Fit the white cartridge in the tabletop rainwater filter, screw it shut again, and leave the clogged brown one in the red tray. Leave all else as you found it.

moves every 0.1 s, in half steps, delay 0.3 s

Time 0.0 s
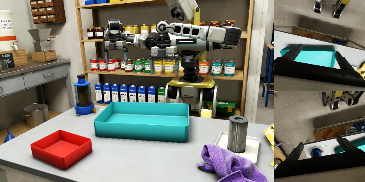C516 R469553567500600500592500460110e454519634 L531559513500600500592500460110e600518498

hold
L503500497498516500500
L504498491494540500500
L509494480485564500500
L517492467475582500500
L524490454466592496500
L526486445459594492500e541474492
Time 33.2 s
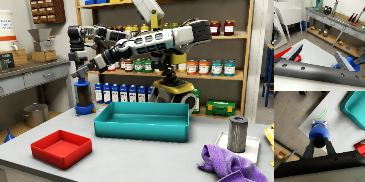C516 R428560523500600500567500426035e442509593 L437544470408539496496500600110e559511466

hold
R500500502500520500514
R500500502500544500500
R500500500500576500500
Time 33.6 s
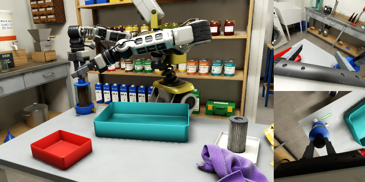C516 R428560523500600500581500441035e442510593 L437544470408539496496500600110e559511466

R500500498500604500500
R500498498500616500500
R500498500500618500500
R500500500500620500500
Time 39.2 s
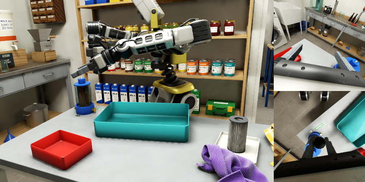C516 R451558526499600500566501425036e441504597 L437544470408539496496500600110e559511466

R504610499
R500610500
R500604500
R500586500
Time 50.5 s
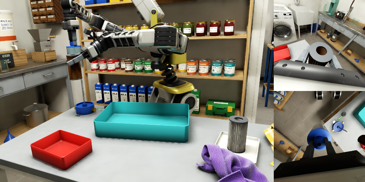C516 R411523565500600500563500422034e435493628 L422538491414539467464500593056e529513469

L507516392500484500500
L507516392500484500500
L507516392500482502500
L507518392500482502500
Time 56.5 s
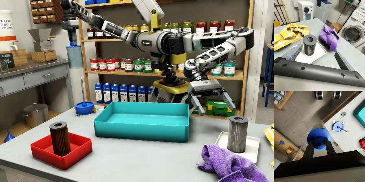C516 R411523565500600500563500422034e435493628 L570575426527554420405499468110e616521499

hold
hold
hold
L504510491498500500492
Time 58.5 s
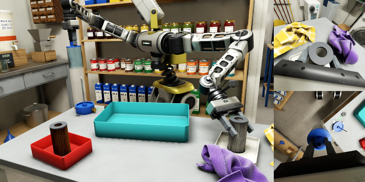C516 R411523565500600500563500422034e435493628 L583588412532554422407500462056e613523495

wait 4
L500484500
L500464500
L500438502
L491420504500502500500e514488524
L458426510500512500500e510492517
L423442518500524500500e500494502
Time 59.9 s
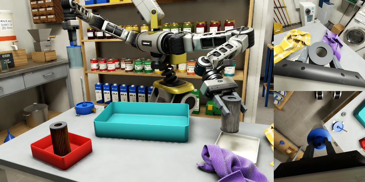C516 R411523565500600500563500422034e435493628 L574570414525555420404500471056e616520500

L387478529500534502500e475506467
L387478529500534502500e472508464
L387476529500534500500
L387476529500534500500
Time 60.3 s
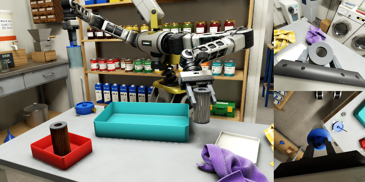C516 R411523565500600500563500422034e435493628 L550564420505555416400500495056e613521494

L389476532500534500500
L390478536500534500500
L392478543500534502500
L395476548500534502500
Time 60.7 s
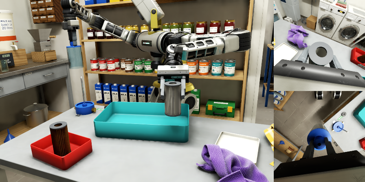C516 R411523565500600500563500422034e435493628 L525559426483555418402500520056e605522486

L399474555500536500500
L402476562500536500500
L406476569500536500500
L410476572500534500500
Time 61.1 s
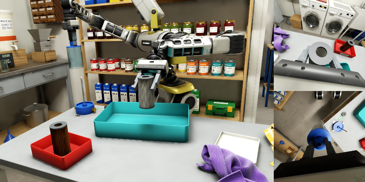C516 R411523565500600500563500422034e435493628 L502554435463554425410500544056e594524477

L416476578500534500500
L421476585500534502500
Re500500500 L426476589500532502500e435496479
L431478592500532500500
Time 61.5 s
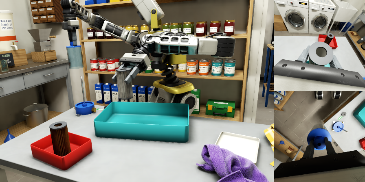C516 R411523565500600500563500422034e435493628 L481549450445555437425500566056e582526470

L435476595500532500500
L436478597502532500500
L438478598502532500500
L438478598500534500500
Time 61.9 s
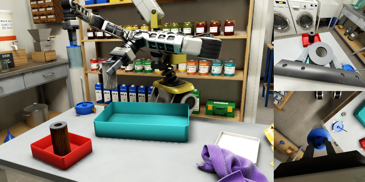C516 R411523565500600500563500422034e435493628 L464544469431554453444500583056e567526465

L438476598500532500500
L438478598500532500500
L433482594500528502500e414488515
L428486587500524502500e412484523
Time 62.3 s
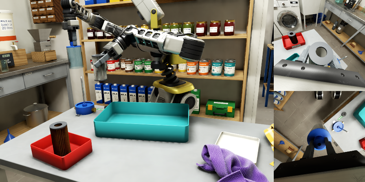C516 R411523565500600500563500422034e435493628 L451539490422555471465500594056e550525464

L423490577
L421494567502504500500
L438498548
L460500527
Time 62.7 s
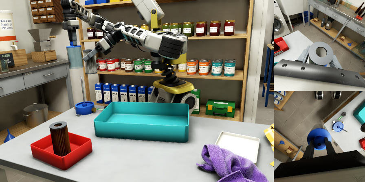C516 R411523565500600500563500422034e435493628 L436535511417555488486501599056e530522467

L481500510
L495500503
hold
hold
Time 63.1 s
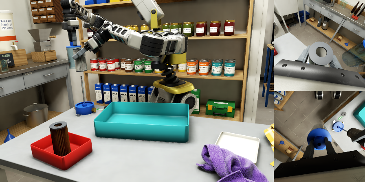C516 R411523565500600500563500422034e435493628 L422535522417555490488500599056e514521474

L500516498
L500534498
L500556498
L500572500
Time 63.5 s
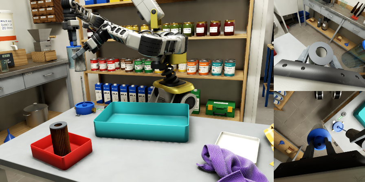C516 R411523565500600500563500422034e435493628 L422535522417555490488500599056e513521475

L500586500
L500594500
L500596500
L502594500
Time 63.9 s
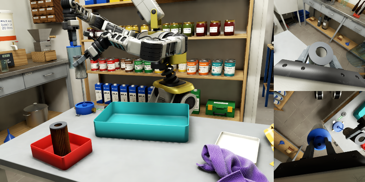C516 R411523565500600500563500422034e435493628 L421546522417555490487500599056e514527474

L502582500
L500568500
L500550500
L500536500
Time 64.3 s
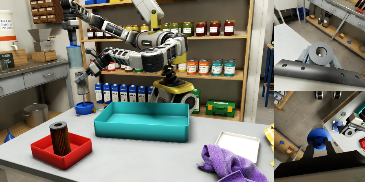C516 R411523565500600500563500422034e435493628 L421567522417555490488500599056e516538474

L502528500
L502524500
L500514500
hold
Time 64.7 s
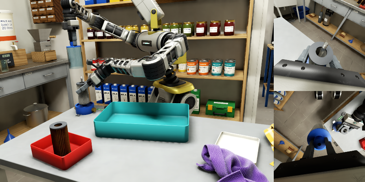C516 R411523565500600500563500422034e435493628 L421579522417555490488500599056e517544475

hold
L500502498500500500534
hold
hold
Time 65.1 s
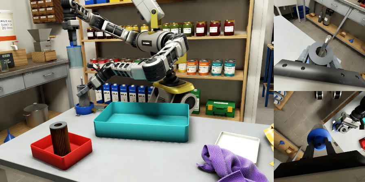C516 R411523565500600500563500422034e435493628 L422581522417554490488500599056e517546476

L500500500
L502498500500500500506
L510490502
L522478503500500500513
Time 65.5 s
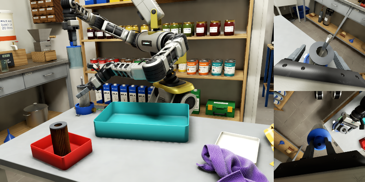C516 R411523565500600500563500422034e435493628 L422582522417554490488500599090e517546476

L538464503
R501498496 L553452503
R506498483 L559448494
R515500467 L557452477
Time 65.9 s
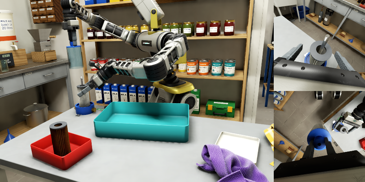C516 R411523565500600500563500422034e435493628 L425579523417554490488500599109e518545475

R526500437 L550460449
R535498412 L546468425
R540498399 L542474414
R540500399 L539476413
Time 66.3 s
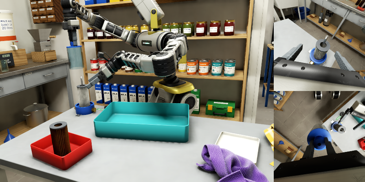C516 R413523560500600500563500422034e435493625 L437568520417554490488500599109e526540470

R536500406 L535476418
R535500412 L534478422
R529518425 L535478420
R522544444 L536476416
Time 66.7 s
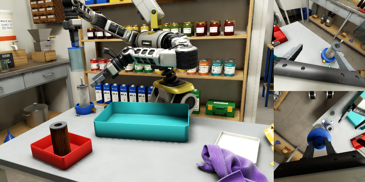C516 R421523538501600501563500422034e443492605 L446562501417554490488500599109e548533464

R510564468 L536478414
R503576488 L535478418
R500586500 L529480433
R500596502 L520488453
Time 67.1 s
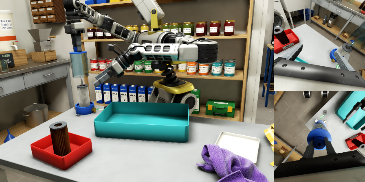C516 R427529523500600500563500422034e454496587 L454557483417554490488500599109e566529465

R500586500e472532520 L511494474
R502560500e483522510
R502530500e493512504
R500510500e499502504
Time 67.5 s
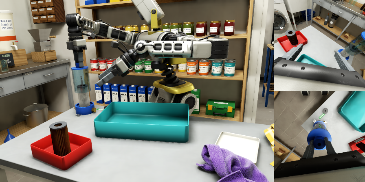C516 R427549523500600500563500422034e446504591 L460554470417554490488500599109e577527468

R500500500
hold
hold
R500502500 L500500500
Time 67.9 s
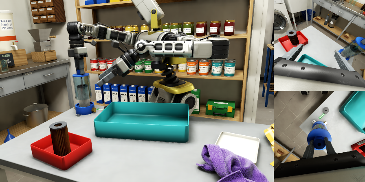C516 R428555523500600500563500422034e443507593 L460554470417554490488500599109e577527468

R500506500
R500510500
R500510500
R500510500
R500512502
R500512502
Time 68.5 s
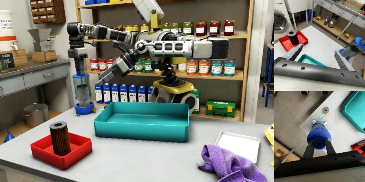C516 R427556523500600500563500422034e443508593 L460554470417554490488500599109e577526468

R500510500
R500510500
R502510500
R500510500
